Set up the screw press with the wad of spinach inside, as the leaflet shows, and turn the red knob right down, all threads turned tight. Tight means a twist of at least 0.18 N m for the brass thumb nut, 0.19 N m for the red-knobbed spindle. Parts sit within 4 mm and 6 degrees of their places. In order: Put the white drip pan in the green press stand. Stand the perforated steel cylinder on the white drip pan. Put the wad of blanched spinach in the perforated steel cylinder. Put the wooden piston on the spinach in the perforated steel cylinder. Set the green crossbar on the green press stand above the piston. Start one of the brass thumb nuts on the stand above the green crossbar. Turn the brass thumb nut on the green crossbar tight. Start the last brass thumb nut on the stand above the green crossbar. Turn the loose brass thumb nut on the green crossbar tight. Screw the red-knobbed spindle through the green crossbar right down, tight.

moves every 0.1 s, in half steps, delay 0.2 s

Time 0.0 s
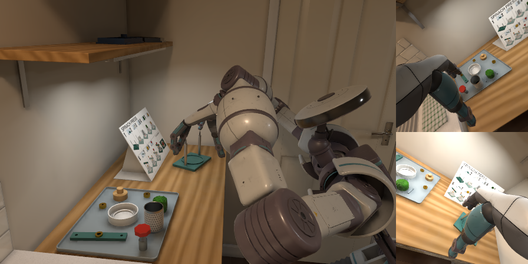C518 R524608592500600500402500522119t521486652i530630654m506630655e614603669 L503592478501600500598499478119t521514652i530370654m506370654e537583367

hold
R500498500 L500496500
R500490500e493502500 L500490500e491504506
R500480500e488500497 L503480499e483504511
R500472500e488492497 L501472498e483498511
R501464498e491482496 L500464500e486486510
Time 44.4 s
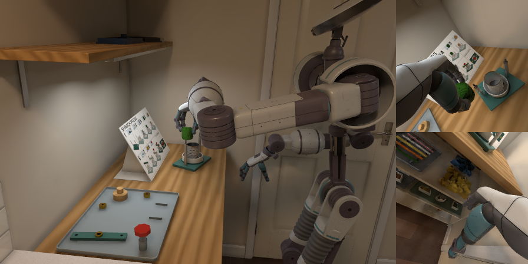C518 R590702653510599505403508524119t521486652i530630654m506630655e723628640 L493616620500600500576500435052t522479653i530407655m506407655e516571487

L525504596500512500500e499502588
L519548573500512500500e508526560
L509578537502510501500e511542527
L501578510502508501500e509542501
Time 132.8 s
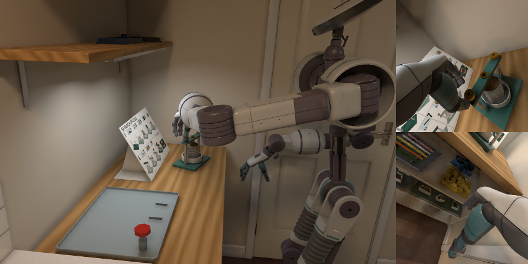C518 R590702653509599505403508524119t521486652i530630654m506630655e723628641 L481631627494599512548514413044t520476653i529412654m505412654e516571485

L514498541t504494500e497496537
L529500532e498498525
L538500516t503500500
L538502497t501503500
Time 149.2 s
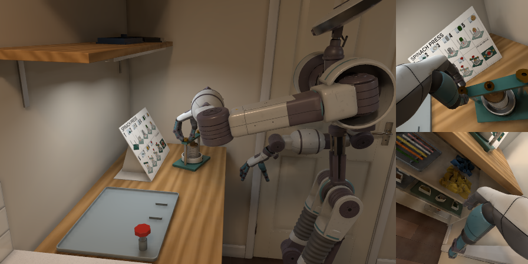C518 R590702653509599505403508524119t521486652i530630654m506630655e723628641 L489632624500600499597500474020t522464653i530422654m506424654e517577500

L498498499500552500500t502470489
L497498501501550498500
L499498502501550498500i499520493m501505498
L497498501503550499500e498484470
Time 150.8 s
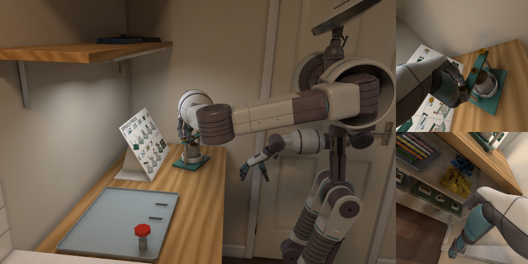C518 R590702653509599505403508524119t521486652i530630654m506630655e723628641 L489632624500600500531500405016t527460653i531422654m506426653e516571487

L501498503
hold
Lt495481494i499515496m501503499
Lt497493498i500505498m500501499
Lt500501500i500500499m500499500
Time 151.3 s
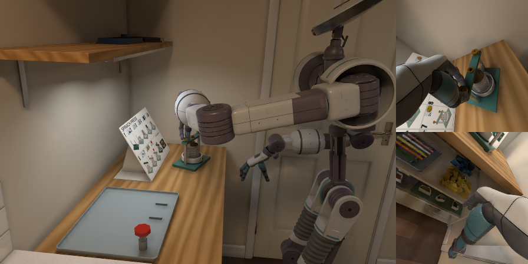C518 R590702653509599505403508524119t521486652i530630654m506630655e723628641 L489632624500600500522500402017t527461653i531421655m505426653e516571487

Li500499500
L501496503t499500500m500499500e497492501
L502484501t499500500i500499500m500499500e496486499
L501468498500498500500t499502500i500497500m500497500e498480496
L500452493500488500500t497506499i500493500m500491500e498472489
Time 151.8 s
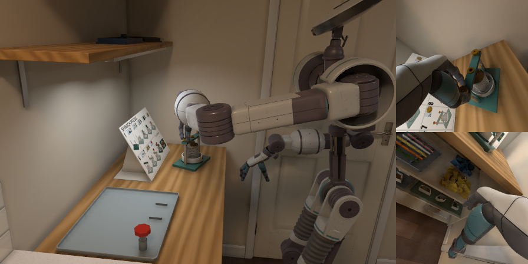C518 R590702653510599505403508524119t521486652i530630654m506630655e723628641 L489632624500600500521500402021t528464653i531420655m505425653e516570487

L497450479501478498500t496509500i499491500m500488501e499470476
L491474446501470498500t496511500i499489500m500487501e503482445
L482496411500464500500t497511500i499489500m501488501e512492417
L479510385500460500500t498511500i500489500m501488500e521502401
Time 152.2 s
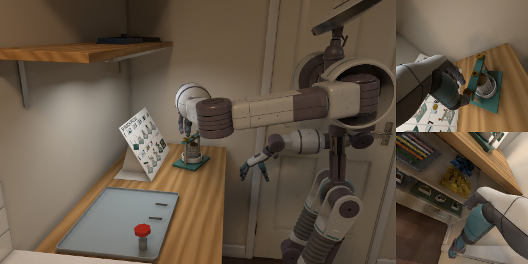C518 R590702653509599505403508524119t521486652i530630654m506630655e723628641 L488623621500600500532500405038t524471653i530411654m505414654e516564481

L477508376500458500500t499508500i500494500e528504396
L477512376500458500500i500498500m500496500e532506399
L477512379500458500500e535506405
L477512379498458499500e538504410
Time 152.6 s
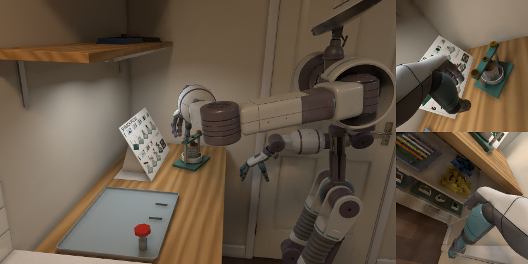C518 R590702653509599505403508524119t521486652i530630654m506630655e723628641 L484624597500600500558500419062t522483653i530400654m506401654e521565459

L477510376498458499500e541502414
L477512376498458499500e543502418
L477514376498458499500e545504422
L476510378499458502500e546500427
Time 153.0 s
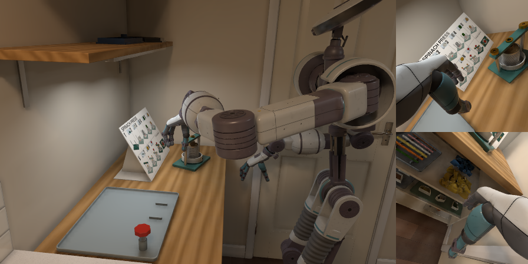C518 R590702653509599505403508524119t521486652i530630654m506630655e723628641 L479627571500600501581500441063t522484653i530400654m506400654e530567440

L477510376497458501500e548500431
L479512377498458499500e548500436
L476510378498458499500e547498440
L476512378498458499500e546498446
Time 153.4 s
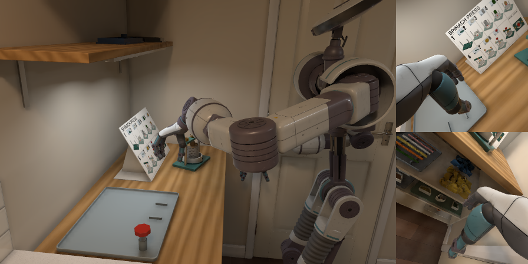C518 R590702653509599505403508524119t521486652i530630654m506630655e723628641 L474629545500600500595500468063t522484653i530400654m506400654e541567425

L476510378500456500500e546496449
L477512376499456502500e546496453
L479514377497458501500e542496458
L479512377498458499500e541496465
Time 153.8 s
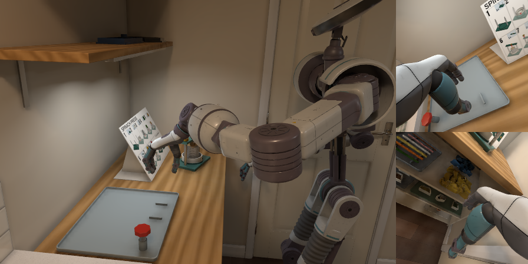C518 R590702653509599505403508524119t521486652i530630654m506630655e723628641 L469631518500600501600500500063t522484653i530400654m506400654e551566414

L476510378498458499500e538494468
L474510377498458499500e534494470
L477514379498458499500e531496475
L480514383499460502500e527498477
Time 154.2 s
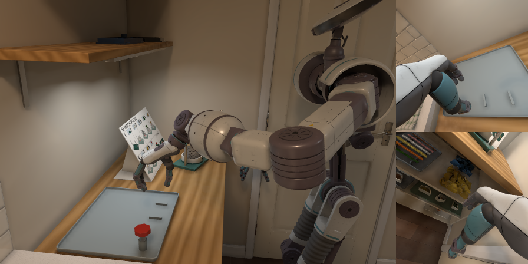C518 R590702653509599505403508524119t521486652i530630654m506630655e723628641 L464634492500600501595500530063t522484653i530400654m506400654e559565406

L478510392499462502500e521496483
L486528421498464499500
L489536452497470501500
L494546479497480501500
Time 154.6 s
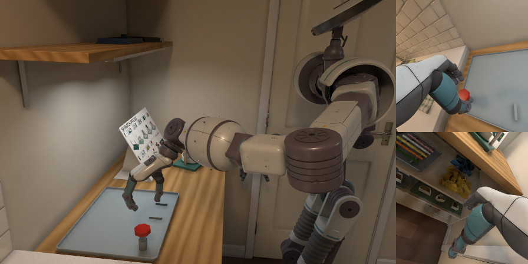C518 R590702653510599505403508524119t521486652i530630654m506630655e723628641 L460637468501600501582499557063t522484653i530400654m506400654e564565402

L498544496500490500500
L499524502500496500500
hold
L502500501
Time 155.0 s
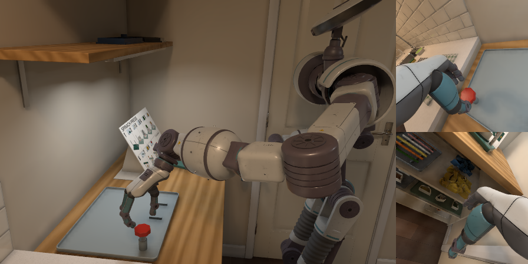C518 R590702653510599505403508524119t521486652i530630654m506630655e723628641 L459646464500600501574499567063t522484653i530400654m506400654e563569404

hold
hold
hold
L500510500
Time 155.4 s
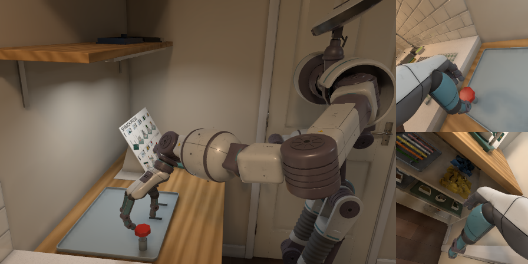C518 R590702653509599505403508524119t521486652i530630654m506630655e723628641 L459646464500600500574500567063t522484653i530400654m506400654e563569404

L500520500
L499532502
L499536502
L500534500e497508505
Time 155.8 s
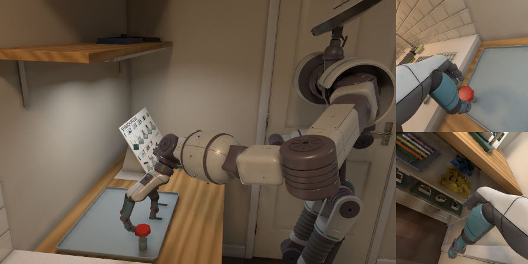C518 R590702653509599505403508524119t521486652i530630654m506630655e723628641 L459650464501600500574499567063t522484653i530400654m506400654e562570405

L500528500e497504505
L498514499
hold
hold
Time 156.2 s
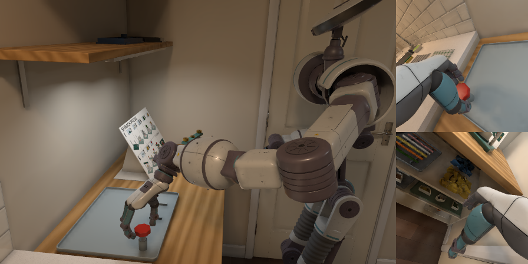C518 R590702653509599505403508524119t521486652i530630654m506630655e723628641 L459655464500600500574500567063t522484653i530400654m506400654e562572406

hold
Lt500497500i500502500m500501500
Lt500493500i500505500m500505500
Lt500491500i500508500m500508500
Lt499489500i500510500m500510500
Lt499491500i500511500m500511500
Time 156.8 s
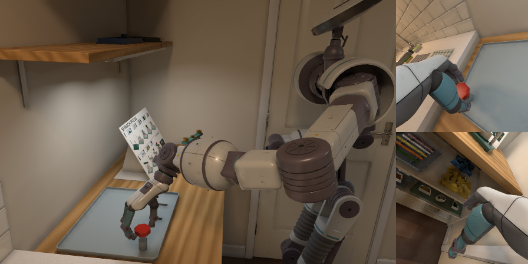C518 R590702653509599505403508524119t521486652i530630654m506630655e723628641 L459655464500600500574500567052t522478653i530405655m506405654e562572406

Lt500494499i500504499m500501499
Lt502481496i500509498m500504498
L500498500t503468491i499516496m500508497
L500484500i499518495m500510497
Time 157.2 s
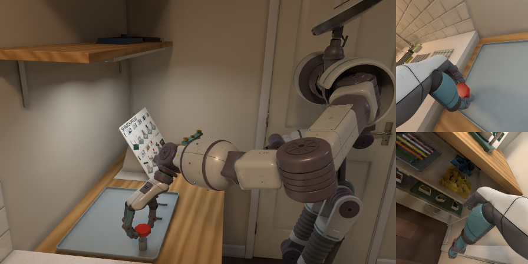C518 R590702653509599505403508524119t521486652i530630654m506630655e723628641 L459655464500600500574500567043t522473653i530411654m506409654e562572406

L500466500t503468490i499522494m501514496
L500444500
L503430507500504500500
L507430536500510500500
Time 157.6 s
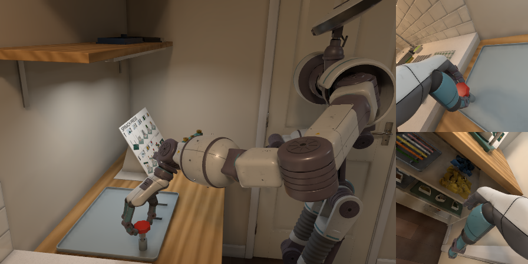C518 R590702653509599505403508524119t521486652i530630654m506630655e723628641 L459649464500600500574500567041t522471653i530411654m506409654e562570405

L515444570498516499500e482482509
L522460604498518499500e466490523
L524468622500518500500e458500534
L529478630500518500500e451506544
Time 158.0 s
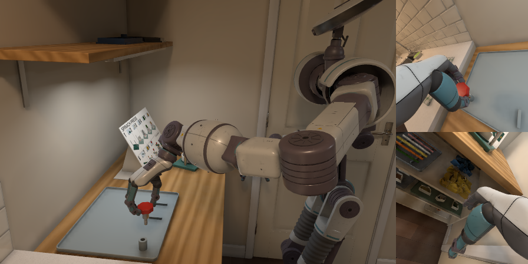C518 R590702653509599505403508524119t521486652i530630654m506630655e723628641 L462636477500600500580500560041t522471653i530411654m506409654e559566406

L527476629500518500500e448506549
L528478627501518498500e443508556
L528478627501518498500e443506560
L527476629500518500500e441504566
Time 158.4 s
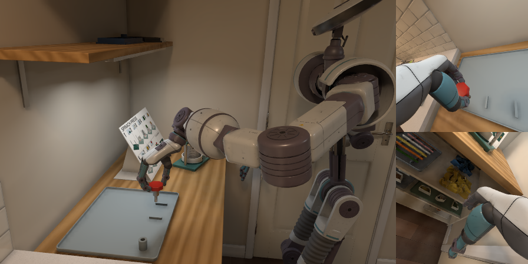C518 R590702653510599505403508524119t521486652i530630654m506630655e723628641 L468632504500600500587500548041t522471653i530411654m506409654e548568417

L527474629500518500500e441504574
L529478630501518498500e443504578
L529476630501518498500e444502583
L528476627500518500500e447500587
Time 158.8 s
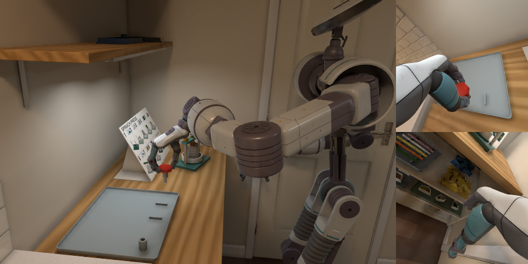C518 R590702653510599505403508524119t521486652i530630654m506630655e723628641 L474627532500600500593500536041t522471653i530411654m506409654e536569432

L528478627500518500500e449500591
L528476627500518500500e453498596
L527474629501518498500e455496600
L527476629501518498500e461494601
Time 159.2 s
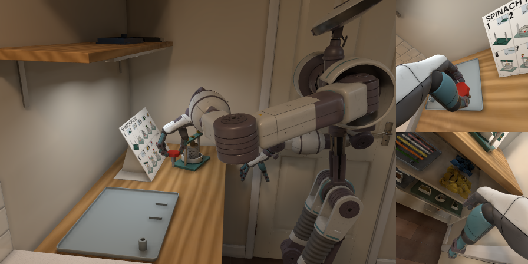C518 R590702653510599505403508524119t521486652i530630654m506630655e723628640 L480622559500600500597500524041t522471653i530411654m506409654e525569451

L527478629502518501500t502468490e466494605
L527474629502518501500e470490605
L530478628500518500500e475492609
L528476627500518500500e480490609
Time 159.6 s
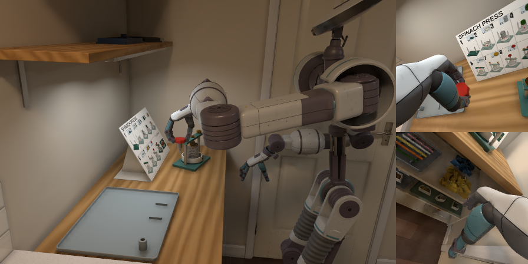C518 R590702653510599505403508524119t521486652i530630654m506630655e723628640 L485617586500600500599500511041t522471653i530411654m506409654e517567473

L528474627502518501500e485486608
L528476627502518501500e492486610
L528476627502518501500e497486609
L528476624502518501500e504484606
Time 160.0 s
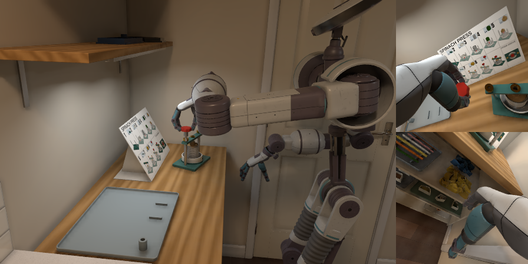C518 R590702653510599505403508524119t521486652i530630654m506630655e723628640 L491612613500600499600500498041t522471653i530411654m506409654e514564497

L526480616502516501500e507486598
L522494594502516501500e508494578
L514512569502514501500e508506553
L507528536503510499500e506514523
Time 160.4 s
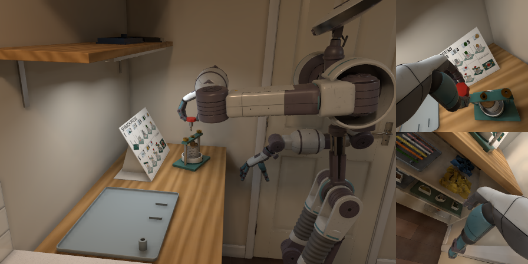C518 R590702653510599505403508524119t521486652i530630654m506630655e723628640 L497608638500600499599500486041t522471653i530411654m506409654e515561518

L501536510503506499500
L498526496
L498510496
hold
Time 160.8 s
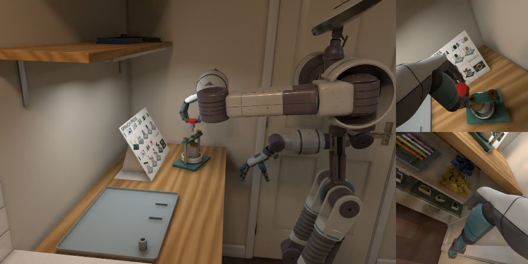C518 R590702653510599505403508524119t521486652i530630654m506630655e723628641 L498614642501600500598499480041t522471653i530411654m506409654e516564521

hold
hold
hold
L501512498
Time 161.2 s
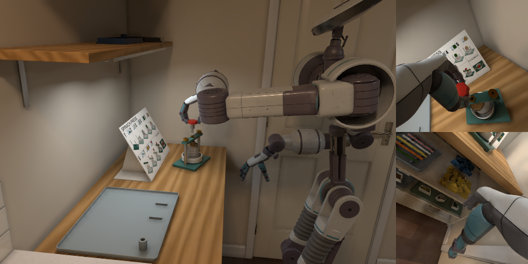C518 R590702653509599505403508524119t521486652i530630654m506630655e723628641 L498614643500600500598500480041t522471653i530411654m506409654e516565521

L504522498
L503524499
L500516500
L500512500
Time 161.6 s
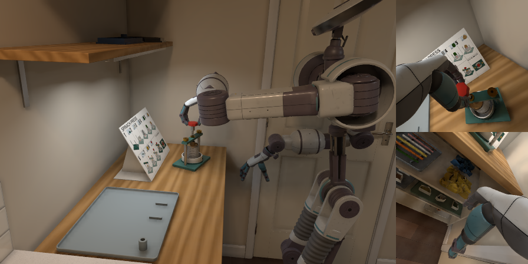C518 R590702653510599505403508524119t521486652i530630654m506630655e723628641 L498618642500600500598500480041t522471653i530411654m506409654e516567521

L500512500499502502500
L499510497499512502500
L499508497498524499500
L499510497498544499500e491496456
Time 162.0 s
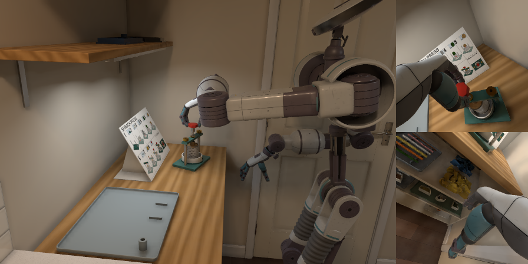C518 R590702653509599505403508524119t521486652i530630654m506630655e723628641 L498619643499600500597501477041t522471653i530411654m506409654e517567520

L501510496500564500500t501468491e490494440
L502510494500578500500e492496432
L502510494501582498500e493498438
L501510496501582498500
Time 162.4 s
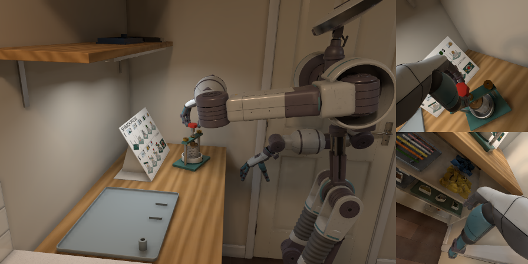C518 R590702653509599505403508524119t521486652i530630654m506630655e723628641 L499619642499600499580500440041t522471653i530411654m506409654e515566510

L499510494501576498500
L498508496500548500500
hold
hold
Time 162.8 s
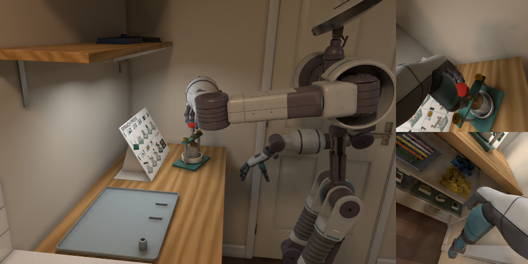C518 R590702653509599505403508524119t521486652i530630654m506630655e723628641 L499619642499600500541500409041t521472653i530412654m506409654e514565503

L498508499501500498500
hold
L498500499
L498494499
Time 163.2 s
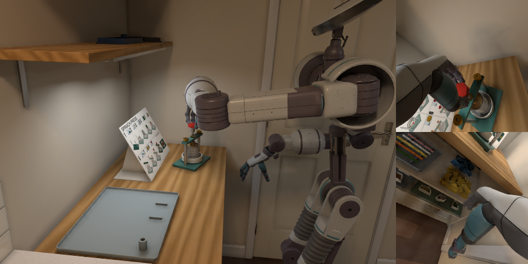C518 R590702653509599505403508524119t521486652i530630654m506630655e723628641 L499619641500600500540500408041t521472653i530412654m506409654e514565502

L498492499
hold
hold
hold
hold
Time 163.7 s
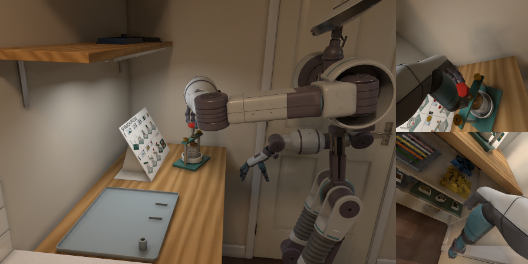C518 R590702653509599505403508524119t521486652i530630654m506630655e723628641 L499619641500600500540500408041t521472653i530412654m506409654e514565502

Lt501483496i500511498m500507498
Lt500499500i500501500m500501500
L497494501502500501500t500501500i500499500m500499500
L499496502503500502500
L498500503506500502500t499500500i500499500m500499500
L498502506509500504500i500499500m500498500
